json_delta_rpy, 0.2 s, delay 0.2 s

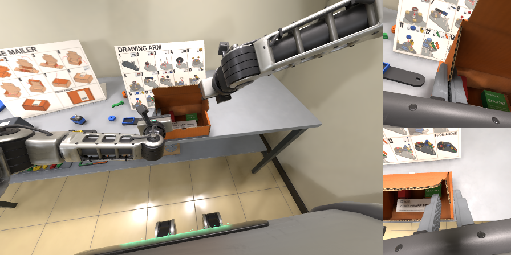R 475 -130 209, 64 3 -77, 15 -99 9, 21. L 509 76 118, 96 2 -27, 2 -100 2, 2. Base. Head -8 52. Camera 114 -10 491, 61 -9 -78, -14 -99 0

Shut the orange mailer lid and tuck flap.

{"right": {"position": {"x": 0.6, "y": -3.4, "z": 20.0}, "rotation": {"roll": -3.9, "pitch": 2.2, "yaw": 7.2}, "grip": 0.24}, "left": {"grip": 0.00}}
